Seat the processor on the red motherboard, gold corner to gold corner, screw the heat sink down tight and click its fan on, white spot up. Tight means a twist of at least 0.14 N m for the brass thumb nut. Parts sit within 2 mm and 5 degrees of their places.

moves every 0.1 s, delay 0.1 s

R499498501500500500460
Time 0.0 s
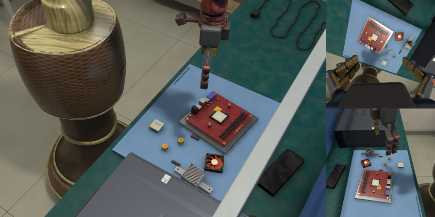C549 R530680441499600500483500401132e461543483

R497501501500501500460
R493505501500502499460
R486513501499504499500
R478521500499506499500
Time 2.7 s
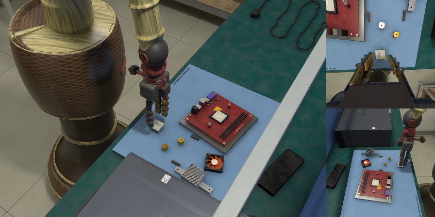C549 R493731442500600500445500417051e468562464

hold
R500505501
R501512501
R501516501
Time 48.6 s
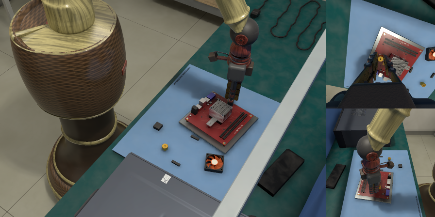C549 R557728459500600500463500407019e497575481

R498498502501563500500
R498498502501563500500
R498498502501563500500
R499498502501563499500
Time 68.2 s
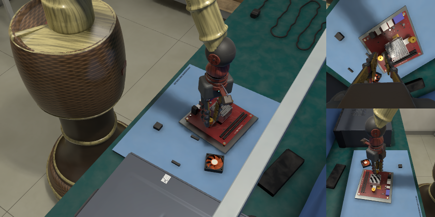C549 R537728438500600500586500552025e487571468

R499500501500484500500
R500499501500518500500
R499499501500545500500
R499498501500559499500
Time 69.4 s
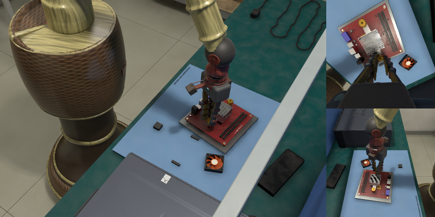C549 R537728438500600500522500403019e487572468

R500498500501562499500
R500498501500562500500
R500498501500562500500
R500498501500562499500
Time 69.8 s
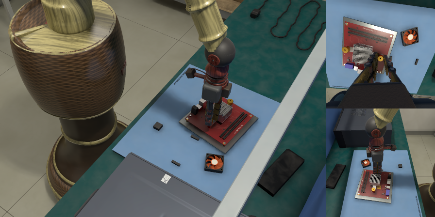C549 R537728438499600500448500414019e487572468

R500498501500562499500
R500498500500562499500
R500498500500562499500
R500498500500561499500
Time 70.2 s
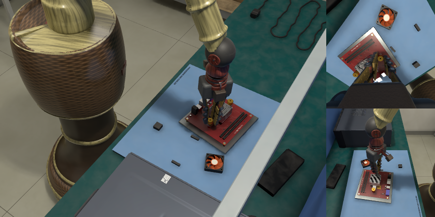C549 R537728438499600500400499496019e487572468

R500498500500561499500
R500498500500562499500
R500498500500562499500
R500498501500562499500
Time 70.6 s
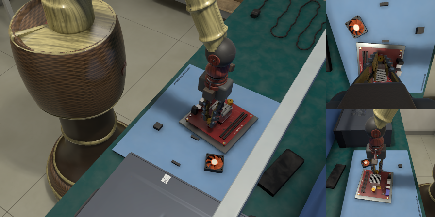C549 R537729438499600500425499566019e487572468

R500498501499562499500
R500498501499562499500
R500498500500558499510
R500498500500538500506
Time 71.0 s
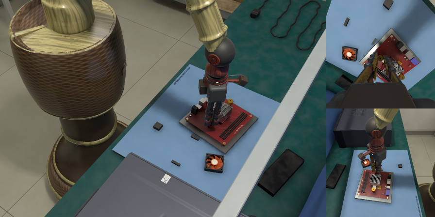C549 R537729438500600500512500599019e487572468

R500498500500515500500
hold
hold
hold
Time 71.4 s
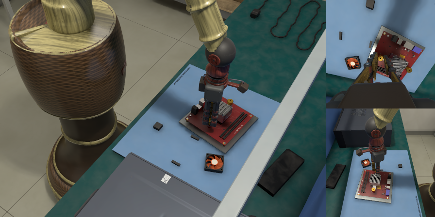C549 R538728438500600500525500597025e487572468

hold
hold
hold
R498497501500476500500
R498496501500452500500
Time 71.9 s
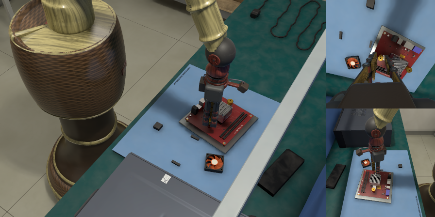C549 R537728438500600500523500597025e487572468

R499497501500440500500
R499498501499439500500
R499499500499439500500
R498498498500439500500
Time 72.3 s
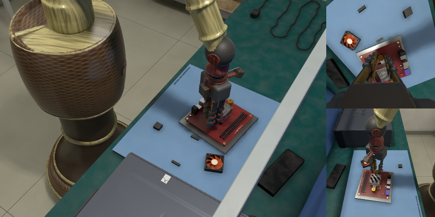C549 R537728438500600500443500582025e487571468

R498498497500439500500
R500498496500439500500
R501498498499438500500
R502498501499438500500
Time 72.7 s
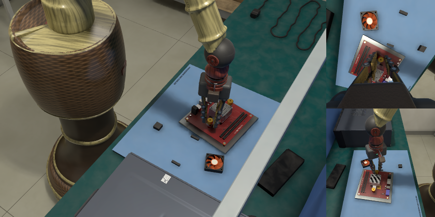C549 R537728436500600500400500510025e486572468

R500498504499439500500
R499498505499439501500
R496499505499439501500
R495499504500439500500
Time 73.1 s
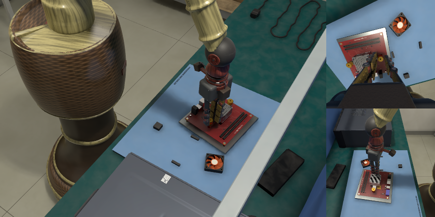C549 R537728437500600500429500430025e487572468

R495499502500439500500
R497498499500439500500
R499498498499439501500
R501498499499439500500
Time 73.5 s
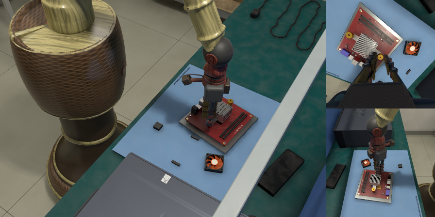C549 R536728437500600500517500402025e486571468

R503498501500438500500
R503498503500438500500
R502499503499439500500
R500499502499439500500
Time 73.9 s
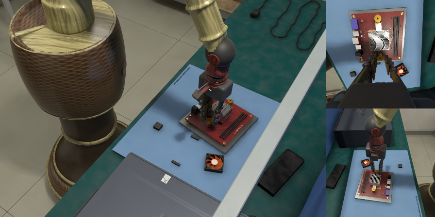C549 R537728438500600500581500441025e487572468

R499498501499439500500
R499498501500439500500
R499498501500439500500
R499498501500442500491
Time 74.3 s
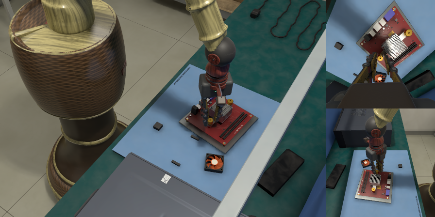C549 R537728438500600500594500533025e487572468

R499499501499460500500
R499500501499484500500
R499500501500518500500
R499499500500545500500
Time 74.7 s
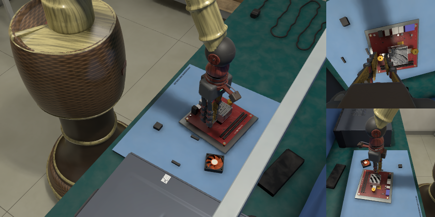C549 R537728438500600500578500562020e487572468

R500499501500559500500
R500499501500562499500
R500499501500562499495
R500499501501562499500
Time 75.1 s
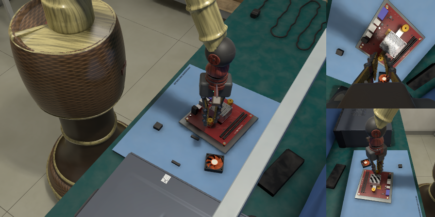C549 R537728438500600500599500485019e487572468

R500499500501562499500
R500499500501562499500
R500499500500561500500
R500499500500561500500
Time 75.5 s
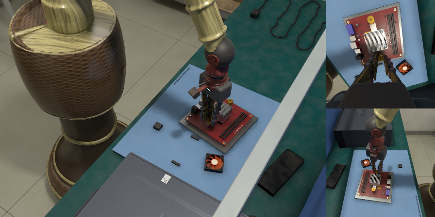C549 R537728438500600500552500415019e487572468

R500499500500562500500
R500499500500562499500
R500499500500562499500
R500499500500562499500
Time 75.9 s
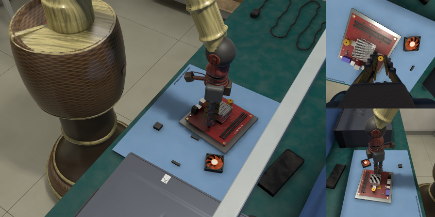C549 R537728438499600500458500409019e487572468

R500499500500562499500
R500499500500562499500
R500499500500562499500
R500498500500562499500
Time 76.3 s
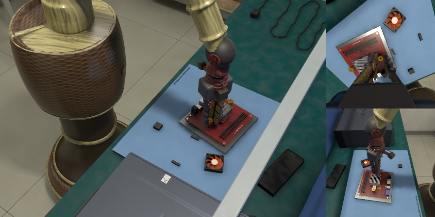C549 R537728438499600500407499463019e487572468

R500499501500562499500
R500498501500562499500
R500499501500562499500
R500498501500562499500
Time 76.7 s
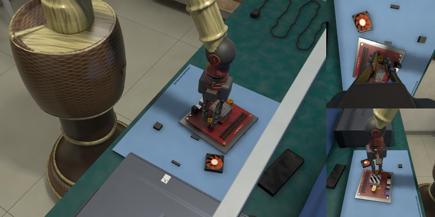C549 R537728438499600500412499548019e487572468

R500499501500562499500
R500499501500562499500
R500499501500562499500
R500498501500558500510
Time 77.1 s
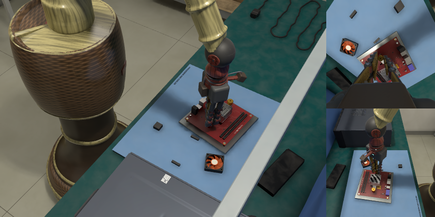C549 R537729438500600500481500598019e487572468

R500498501500537500506
R500498501500515500500
hold
hold
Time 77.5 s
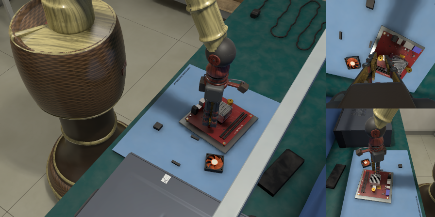C549 R537728438500600500525500597029e487572468

hold
hold
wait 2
R499498501499476500500
R499496501499452500500
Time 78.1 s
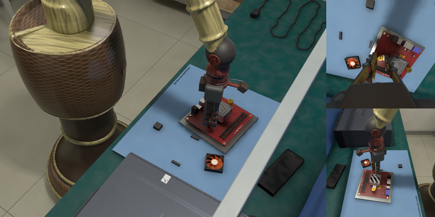C549 R537728438500600500525500597025e487572468

R499496501500440500500
R499497500500439500500
R498499499500439500500
R497499498500439500500
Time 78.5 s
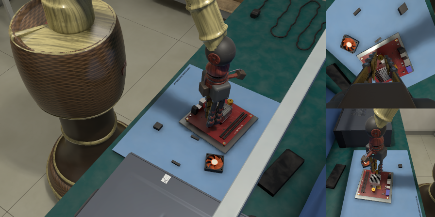C549 R537728438500600500452500588025e486572468

R498499497500438500500
R500498497499438500500
R501498498499439500500
R502498501499439500500
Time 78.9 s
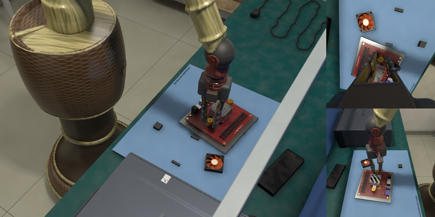C549 R537728436500600500402500520025e486572468

R501498503500439500500
R499498505500439500500
R496498505499439500500
R494499504499439500500
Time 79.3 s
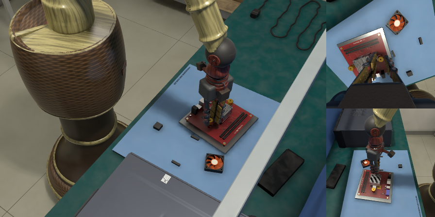C549 R538728437500600500421501439025e486572468

R495498502499439501500
R497499500500439501500
R500498499500438500500
R501499498500438500500
